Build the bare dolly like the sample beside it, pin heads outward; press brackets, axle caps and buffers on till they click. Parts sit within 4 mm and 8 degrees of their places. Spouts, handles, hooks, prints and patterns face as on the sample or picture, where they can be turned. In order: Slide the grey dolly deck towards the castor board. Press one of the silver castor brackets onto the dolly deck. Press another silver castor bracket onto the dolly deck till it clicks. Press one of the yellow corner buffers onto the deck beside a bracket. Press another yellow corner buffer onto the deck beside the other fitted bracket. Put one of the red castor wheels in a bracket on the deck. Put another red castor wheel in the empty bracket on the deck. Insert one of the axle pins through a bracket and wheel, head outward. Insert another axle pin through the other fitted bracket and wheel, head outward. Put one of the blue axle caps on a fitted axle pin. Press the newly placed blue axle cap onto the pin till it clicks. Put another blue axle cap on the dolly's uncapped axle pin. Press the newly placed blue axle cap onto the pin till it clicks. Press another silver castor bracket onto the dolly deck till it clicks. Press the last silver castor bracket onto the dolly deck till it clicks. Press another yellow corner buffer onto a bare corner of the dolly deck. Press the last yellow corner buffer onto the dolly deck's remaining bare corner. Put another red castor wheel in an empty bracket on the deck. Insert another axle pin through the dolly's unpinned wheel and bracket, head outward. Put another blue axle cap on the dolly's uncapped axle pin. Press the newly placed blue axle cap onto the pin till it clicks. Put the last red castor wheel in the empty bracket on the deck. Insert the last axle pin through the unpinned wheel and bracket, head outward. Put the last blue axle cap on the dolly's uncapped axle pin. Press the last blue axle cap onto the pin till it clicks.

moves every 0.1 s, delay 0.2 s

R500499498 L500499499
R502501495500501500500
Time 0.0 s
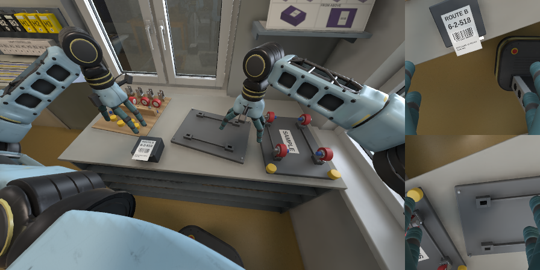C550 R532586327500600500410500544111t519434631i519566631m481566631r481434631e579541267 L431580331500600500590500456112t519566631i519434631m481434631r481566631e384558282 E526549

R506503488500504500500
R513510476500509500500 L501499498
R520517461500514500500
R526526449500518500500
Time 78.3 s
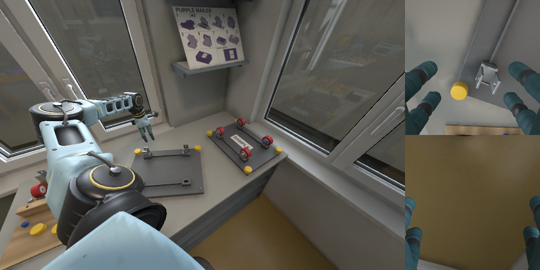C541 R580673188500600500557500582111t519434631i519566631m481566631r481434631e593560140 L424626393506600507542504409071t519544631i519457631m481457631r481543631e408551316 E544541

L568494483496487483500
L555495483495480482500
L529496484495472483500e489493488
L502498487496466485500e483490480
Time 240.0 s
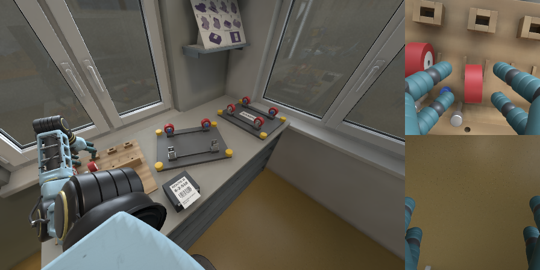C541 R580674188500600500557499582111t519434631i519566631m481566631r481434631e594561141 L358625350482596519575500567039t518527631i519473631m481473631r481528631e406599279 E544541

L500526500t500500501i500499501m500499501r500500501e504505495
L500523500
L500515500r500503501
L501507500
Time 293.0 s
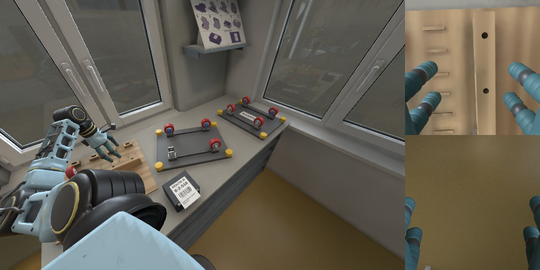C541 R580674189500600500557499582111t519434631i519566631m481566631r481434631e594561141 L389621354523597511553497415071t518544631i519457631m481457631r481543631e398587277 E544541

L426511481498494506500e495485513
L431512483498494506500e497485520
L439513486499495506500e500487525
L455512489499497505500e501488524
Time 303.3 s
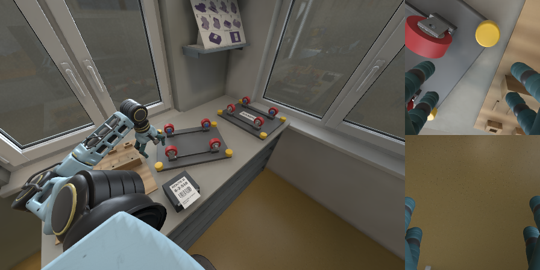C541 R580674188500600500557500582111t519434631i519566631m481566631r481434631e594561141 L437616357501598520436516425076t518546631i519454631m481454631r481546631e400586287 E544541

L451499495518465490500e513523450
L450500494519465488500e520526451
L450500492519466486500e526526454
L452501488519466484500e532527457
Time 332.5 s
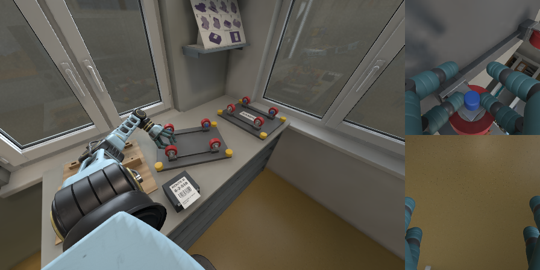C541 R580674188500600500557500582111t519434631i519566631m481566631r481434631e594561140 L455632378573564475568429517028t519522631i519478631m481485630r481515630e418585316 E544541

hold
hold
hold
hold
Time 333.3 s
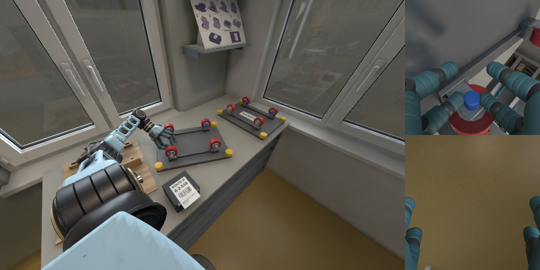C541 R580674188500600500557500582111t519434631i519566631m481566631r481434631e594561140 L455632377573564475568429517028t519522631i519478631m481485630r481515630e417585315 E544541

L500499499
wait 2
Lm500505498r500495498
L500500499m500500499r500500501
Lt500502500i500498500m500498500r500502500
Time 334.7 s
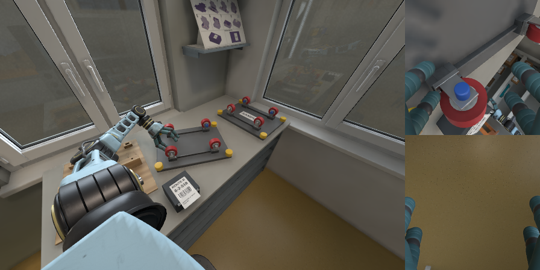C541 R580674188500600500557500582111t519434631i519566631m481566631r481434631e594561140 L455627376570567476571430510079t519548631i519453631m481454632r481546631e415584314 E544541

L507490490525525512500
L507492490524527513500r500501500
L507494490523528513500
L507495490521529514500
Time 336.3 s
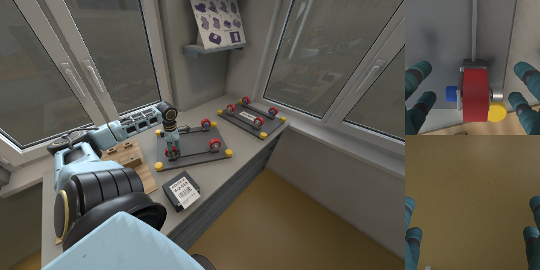C541 R580674188500600500557500582111t519434631i519566631m481566631r481434631e594561141 L462629367500600501524501403083t519550631i519451631m481451631r481549631e408573312 E544541

hold
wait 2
Lt500489500i500511500m500512500r500488500
hold
Lt500489500i500511500m500511500r500488500
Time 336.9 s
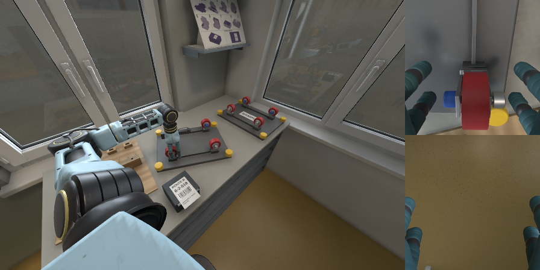C541 R580674188500600500557500582111t519434631i519566631m481566631r481434631e594561141 L462630367500600501524501403083t519550631i519451631m481451631r481549631e408573312 E544541

Lt500489500i500511500m500511500r500501500
Lt500499500i500503500m500504500r500496500
Lt500493499i500513498m500516498r500482498
Lt500486496i500525493m500529493r500467493
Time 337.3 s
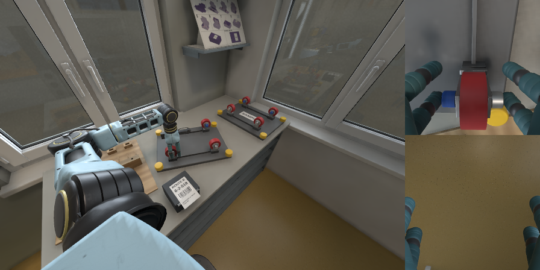C541 R580674188500600500557500582111t519434631i519566631m481566631r481434631e594561141 L462630367500600501525501403053t519534632i519465632m481462632r481542631e408573312 E544541

Lt500479494i500533489m500538488r500458488
Lt500485496i500523492m500537489r500460489
Lt500509503i500484505m500508500r500490500
Lm500509500r500488500
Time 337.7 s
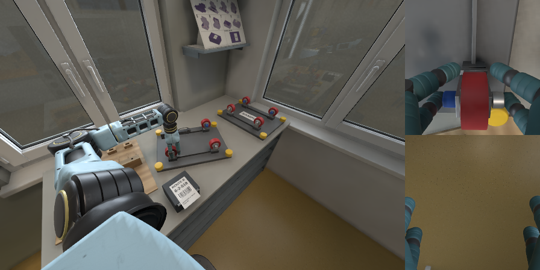C541 R580674188500600500557500582111t519434631i519566631m481566631r481434631e594561141 L462630367500600501525501403019t519521628i519486627m481463631r481540631e408573312 E544541

Li500478506m500511499r500486499
Lm500513499r500483499
Lm500515498r500482498
Lm500517498r500480498
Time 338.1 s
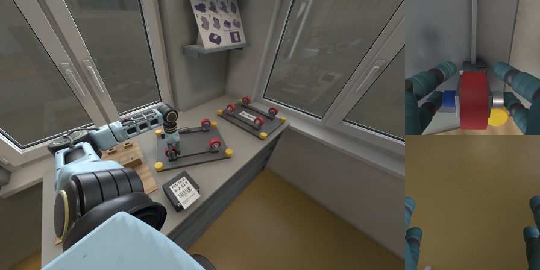C541 R580674188500600500557500582111t519434631i519566631m481566631r481434631e594561141 L462630367500600501525501403041t519529631i519472631m481461632r481540631e408573312 E544541

Lm500519497r500478497
Lm500520497r500477497
Lm500522496r500475496
Lm500523496r500474496
Lm500525495r500472495
Lm500526495r500471494
Lm500528494r500469494
Lm500529494r500468493
Lm500531493r500466492
Lm500532492r500465491
Lm500534492r500464491
Lm500535491r500462490
Lm500536490r500461489
Lm500538489r500460488
Lm500539488r500459487
Lm500540487r500457486
Lm500542487r500456486
Lm500543486r500455485
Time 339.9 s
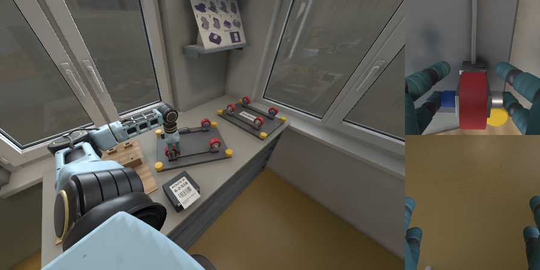C541 R580674188500600500557500582111t519434631i519566631m481566631r481434631e594561141 L462630367500600501525501403044t519530631i519470631m481462632r481538632e408573312 E544541

Lm500544485r500454484
Lm500545485
Lm500545484
Lm500546484
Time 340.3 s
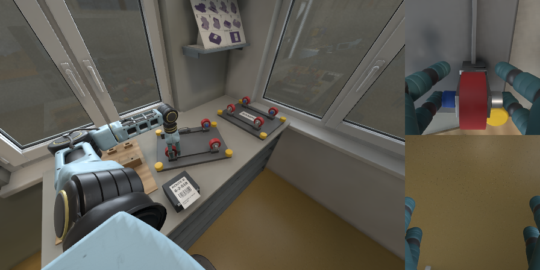C541 R580674188500600500557500582111t519434631i519566631m481566631r481434631e594561141 L462630367500600501525501403044t519530631i519470631m481462632r481538632e408573312 E544541

hold
Lt500519500i500486500m500498500r500503500
Lt500523500m500486499r500514499
Lt500520500i500486500m500486499r500514499
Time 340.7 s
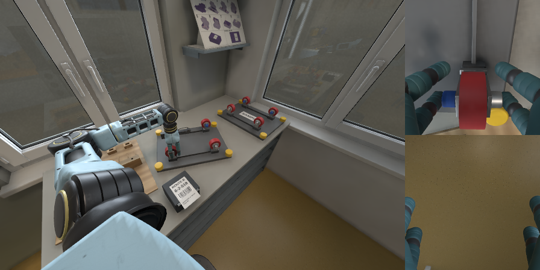C541 R580674188500600500557500582111t519434631i519566631m481566631r481434631e594561141 L462630367500600501525501403044t519530631i519470631m481462632r481538632e408573312 E544541

Li500489499m500486498r500514498
Li500491500m500491499r500509499
Li500493500m500495500r500505500
Li500495501m500499501r500501501
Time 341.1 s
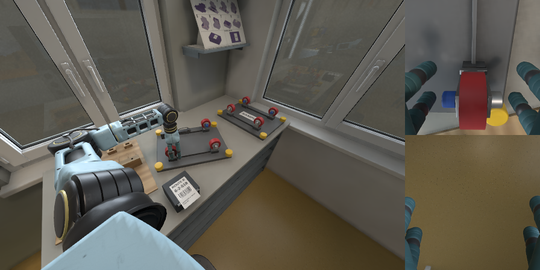C541 R580674188500600500557500582111t519434631i519566631m481566631r481434631e594561141 L462630367500600501525501403084t519554632i519453631m481448631r481552631e408573312 E544541

Li500496500
hold
hold
L499494499t500499500i500504501m500504501r500497501
L499488499t500494500i500510501m500510501r500490501
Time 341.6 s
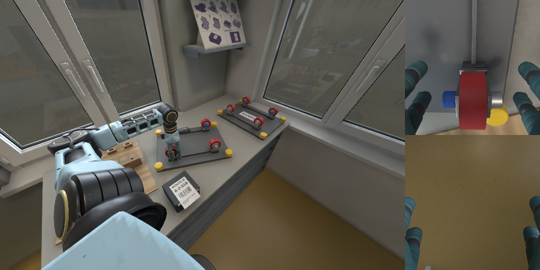C541 R580674188500600500557500582111t519434631i519566631m481566631r481434631e594561141 L462630367500600501525501403092t519554632i519446631m481445631r481555631e408573312 E544541

L500474499t500499500i500504500m500503500r500497500
L500462499t500494500i500509500m500509500r500491500
L500450499t500502499i500494499m500495499r500504499
L500446499m500495499r500505499
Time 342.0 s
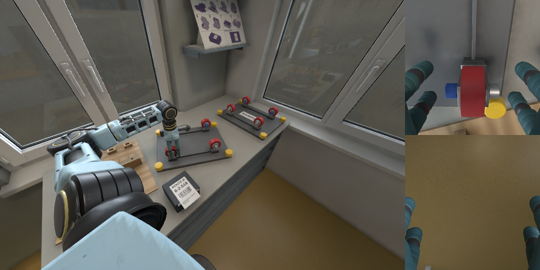C541 R580674188500600500557500582111t519434631i519566631m481566631r481434631e594561141 L462625367500600501525501403083t519551632i519453632m481451632r481549632e408573312 E544541

L500453499
L500466499t500502500
L500481499
L500492500499500500500
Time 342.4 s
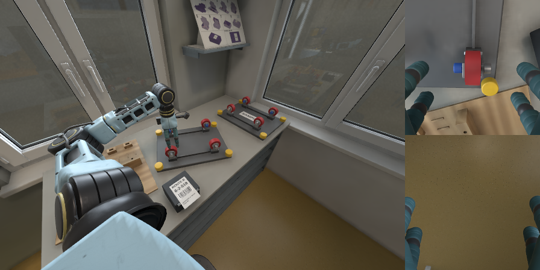C541 R580674188500600500557500582111t519434631i519566631m481566631r481434631e594561141 L462607367500600501525501403089t519552631i519448631m481448631r481552631e408571314 E544541

hold
hold
hold
hold
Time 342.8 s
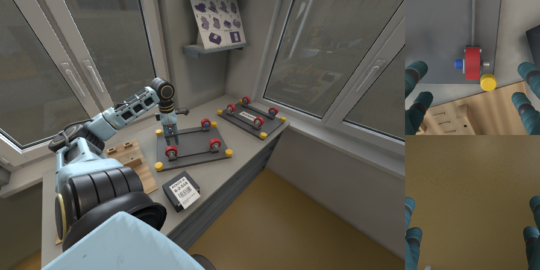C541 R580674188500600500557500582111t519434631i519566631m481566631r481434631e594561141 L462604367500600500525500403090t519553631i519447631m481447631r481553631e409570315 E544541

hold
hold
hold
hold
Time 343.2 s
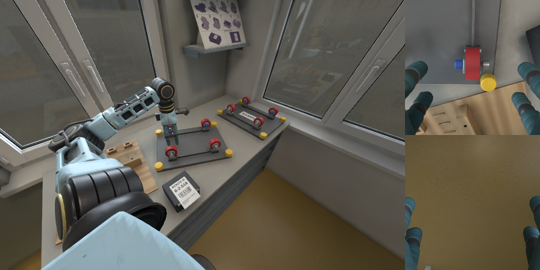C541 R580674188500600500557500582111t519434631i519566631m481566631r481434631e594561141 L462604367500600500525500403090t519553631i519447631m481447631r481553631e409569315 E544541

hold
hold
hold
hold
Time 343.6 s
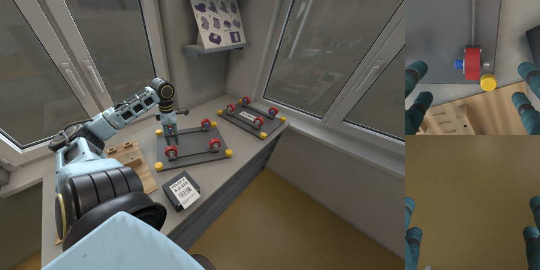C541 R580674188500600500557500582111t519434631i519566631m481566631r481434631e594561141 L462604367500600500525500403090t519553631i519447631m481447631r481553631e409569315 E544541

done
